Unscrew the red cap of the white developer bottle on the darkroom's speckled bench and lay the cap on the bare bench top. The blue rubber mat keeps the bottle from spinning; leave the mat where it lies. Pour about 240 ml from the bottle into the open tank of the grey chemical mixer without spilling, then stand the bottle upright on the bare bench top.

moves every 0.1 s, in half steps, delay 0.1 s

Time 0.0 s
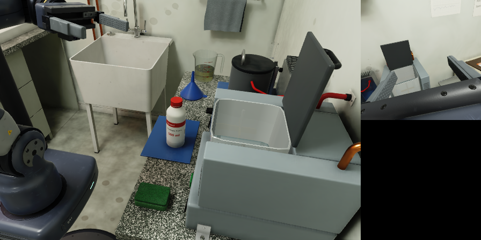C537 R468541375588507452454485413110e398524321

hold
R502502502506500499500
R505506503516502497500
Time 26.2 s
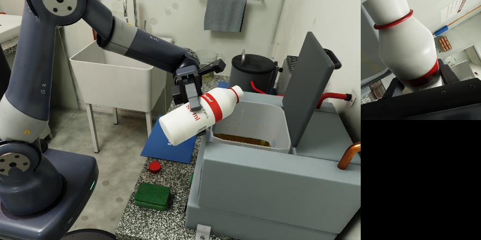C537 R514580354514512402474405485065e444527379

R507494503515500471500
R507496503512500476500
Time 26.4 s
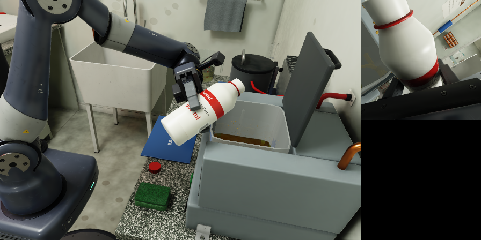C537 R515580355515517403462410479065e443526378

R504498501509500480500
R502498502506500487500
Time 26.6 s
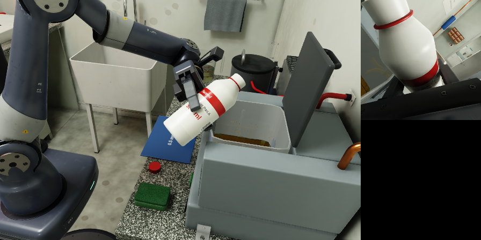C537 R516580355517520404454415474065e442525378

R500498500503500493500
hold
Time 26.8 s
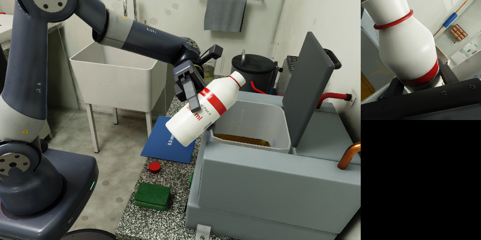C537 R517580356518522404449418472065e441525377

hold
hold
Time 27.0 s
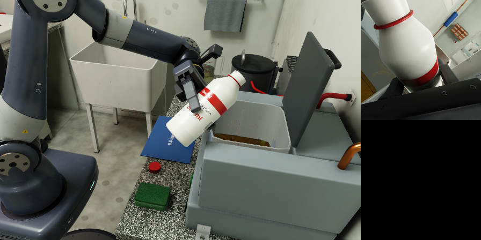C537 R517580356518522404449419472065e441525377

hold
hold
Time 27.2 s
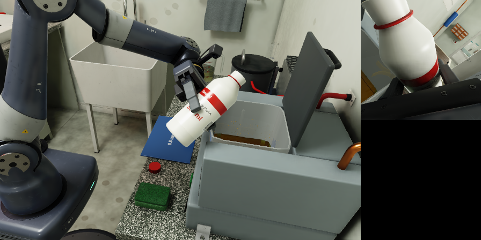C537 R517580356518522404449419472065e441525377

hold
hold
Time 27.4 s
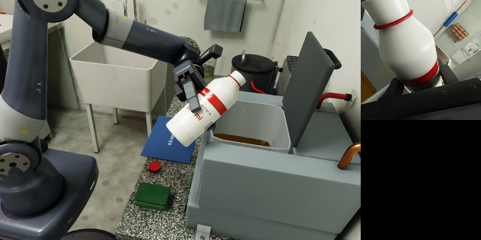C537 R517580356518522404449419472065e441525377

hold
hold
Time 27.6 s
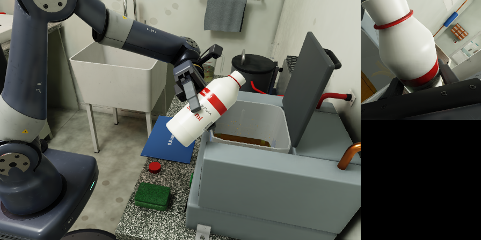C537 R517580356518522404449419472065e441525377

hold
hold
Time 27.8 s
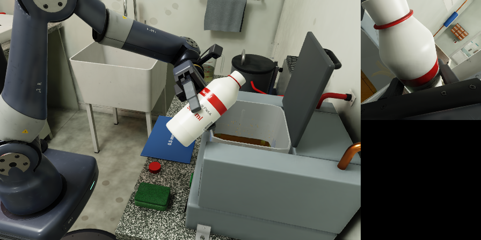C537 R517580356518522404449419472065e441525377

hold
hold
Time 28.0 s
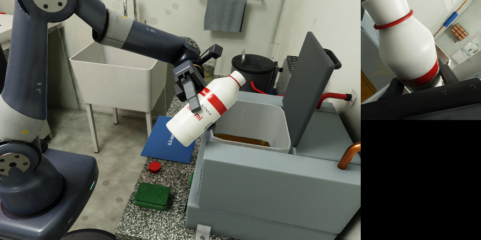C537 R517580356518522404449419472065e441525377

hold
hold
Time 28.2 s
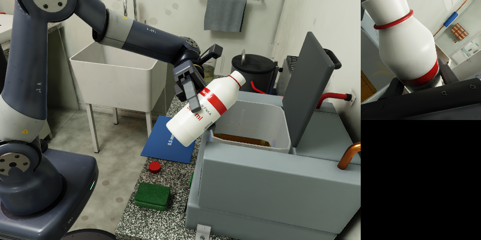C537 R517580356518522404449419472065e441525377

hold
hold
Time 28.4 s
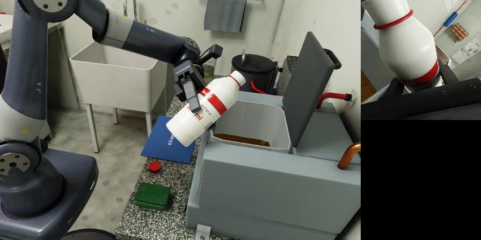C537 R517580356518522404449419472065e441525377

hold
hold
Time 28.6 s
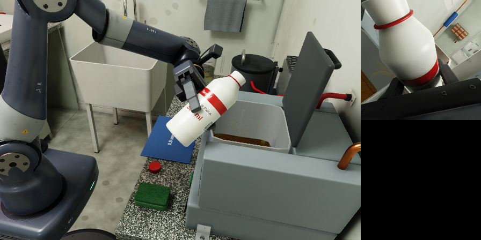C537 R517580356518522404449419472065e441525377

hold
hold
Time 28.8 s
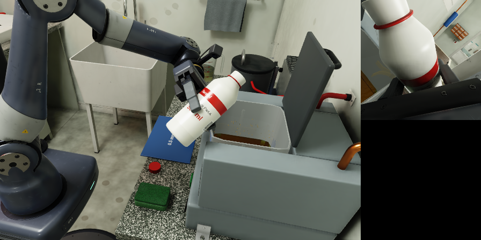C537 R517580356518522404449419472065e441525377

hold
hold
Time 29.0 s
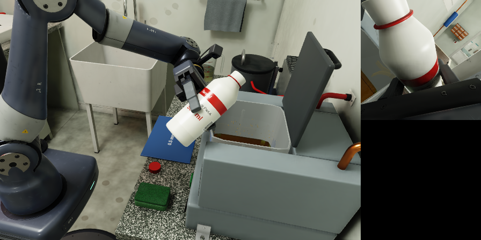C537 R517580356518522404449419472065e441525377

hold
hold
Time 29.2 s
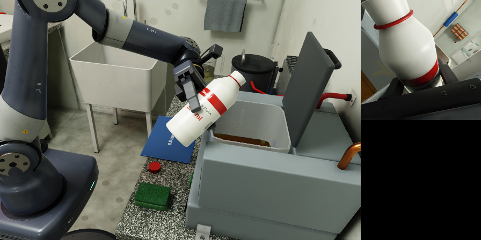C537 R517580356518522404449419472065e441525377

hold
hold
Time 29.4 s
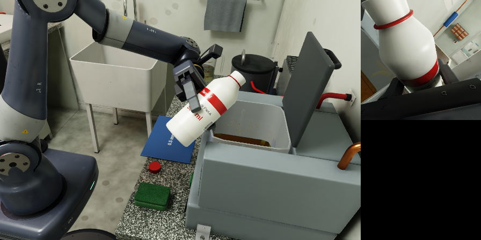C537 R517580356518522404449419472065e441525377

hold
hold
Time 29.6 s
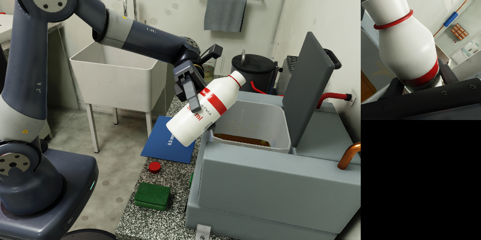C537 R517580356518522404449419472065e441525377

hold
hold
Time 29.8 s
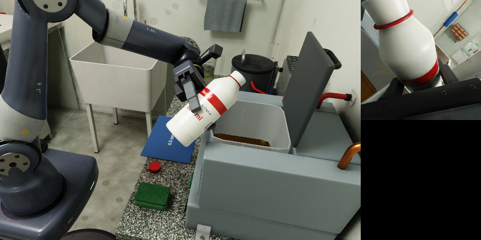C537 R517580356518522404449419472065e441525377

hold
hold
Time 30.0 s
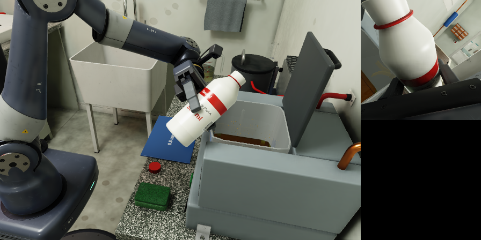C537 R517580356518522404449419472065e441525377

hold
hold
